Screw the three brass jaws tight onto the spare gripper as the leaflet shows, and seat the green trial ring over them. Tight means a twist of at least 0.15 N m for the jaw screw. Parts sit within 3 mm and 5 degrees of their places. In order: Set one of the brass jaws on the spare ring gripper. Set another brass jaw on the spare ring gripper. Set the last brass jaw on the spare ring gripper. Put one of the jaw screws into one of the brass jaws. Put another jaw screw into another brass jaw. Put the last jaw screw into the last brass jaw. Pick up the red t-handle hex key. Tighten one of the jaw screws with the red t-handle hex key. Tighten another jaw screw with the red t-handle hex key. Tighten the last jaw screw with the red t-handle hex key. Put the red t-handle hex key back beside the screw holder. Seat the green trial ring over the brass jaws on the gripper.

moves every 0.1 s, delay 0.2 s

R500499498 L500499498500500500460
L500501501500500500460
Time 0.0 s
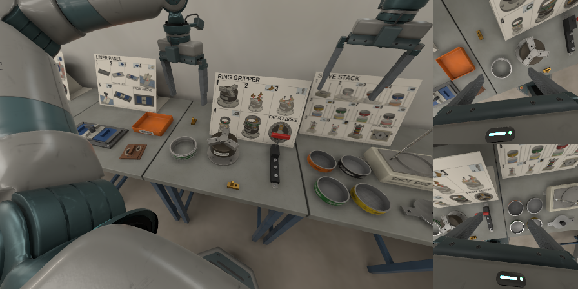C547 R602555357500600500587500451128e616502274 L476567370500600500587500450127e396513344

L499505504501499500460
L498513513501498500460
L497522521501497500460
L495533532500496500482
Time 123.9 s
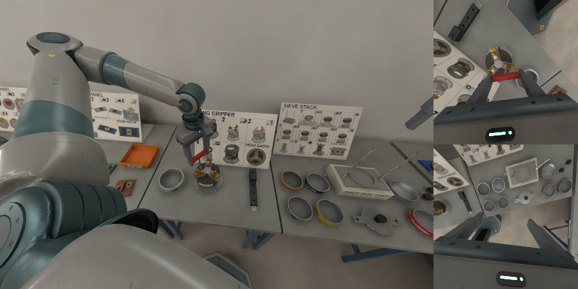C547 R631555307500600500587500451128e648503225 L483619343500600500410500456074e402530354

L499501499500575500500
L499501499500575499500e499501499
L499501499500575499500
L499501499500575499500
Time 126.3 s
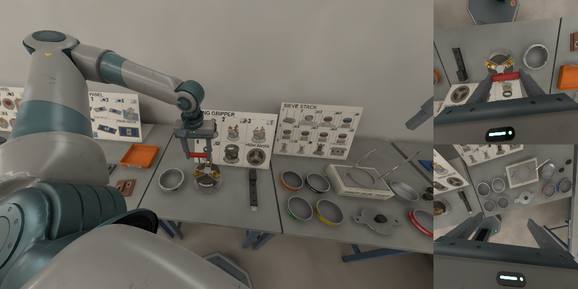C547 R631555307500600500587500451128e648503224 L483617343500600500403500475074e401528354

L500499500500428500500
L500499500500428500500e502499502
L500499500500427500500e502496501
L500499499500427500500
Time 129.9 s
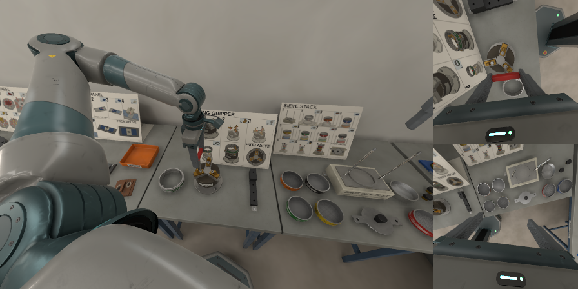C547 R631555307500600500587500451128e648503225 L483619343500600500461499408074e401530354

L500501499501571500500
L500501499501570500500
L500501499500570500500
L500501499500570500500e500501501
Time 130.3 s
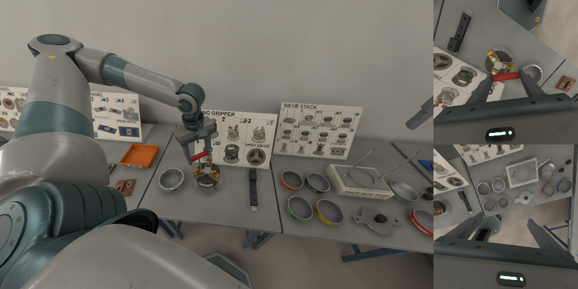C547 R631555307500600500587500451128e648503225 L483619343500600500404500472074e402530355

L499501499500570499500
L499501499500570499500
L499501499500570499500
L500501499500567500500e501503502
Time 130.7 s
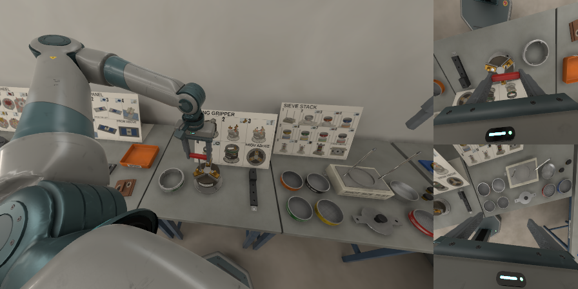C547 R631555307500600500587500451128e648503225 L483619343500600500408500539074e401531354

L500501499500549500500
hold
hold
hold
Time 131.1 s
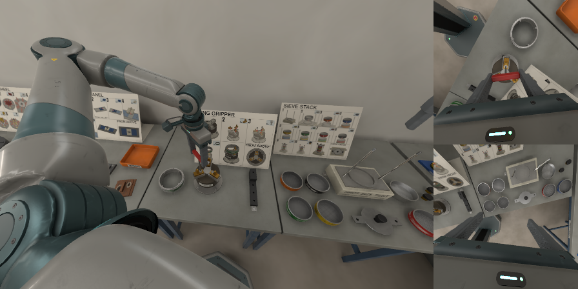C547 R631555307500600500587500451128e648503225 L483620343499600500445500583074e401532355

hold
L499501499501502499500
hold
hold
hold
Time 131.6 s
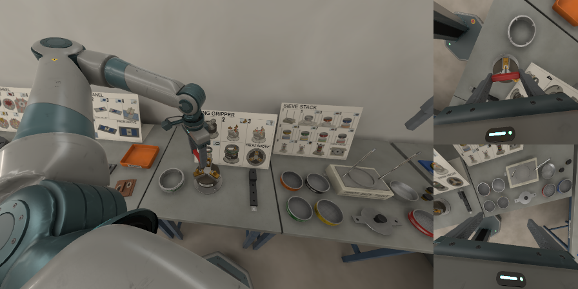C547 R631555307500600500587500451128e648503225 L483620343499600500447500585074e401532355

L500497499500496499500
L500493499500492499500
L500489499501488499500
L500487499501486499500
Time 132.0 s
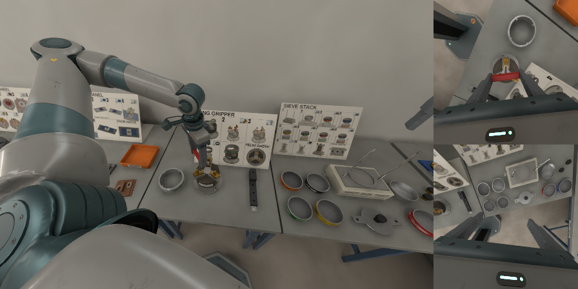C547 R631555307500600500587500451128e648503224 L482619342500600500445500583074e401532354

L500489499501476500500e501492499
L500491499500465500500e503492499
L501492501499450500500e504490499
L502492502499439500500
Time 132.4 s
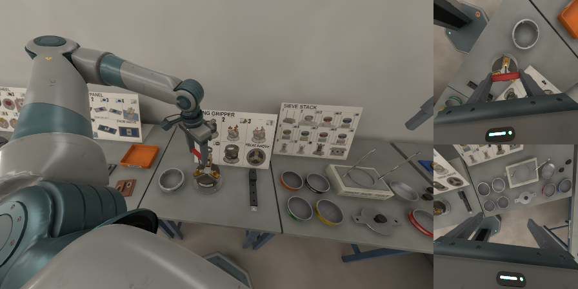C547 R631555307500600500587500451128e648503225 L483615343500600500422500563074e400530354

L503492504500432500500
L504493504500428500500
L504494505500427500500e507494502
L505495506500427500500e507492502
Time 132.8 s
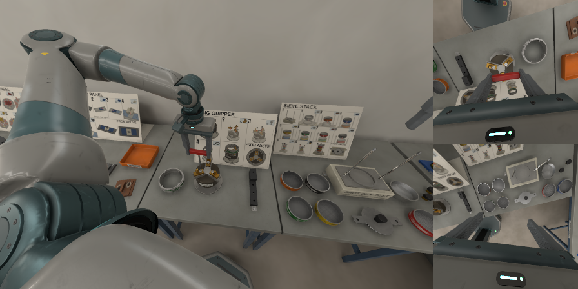C547 R631555307500600500587500451128e648503224 L484613344500600500400500492074e401528353

L505496507500427500500e508491502
L505497507500427500500e508492502
L505497506500427500500e508493502
L505498506500427500500e508494502
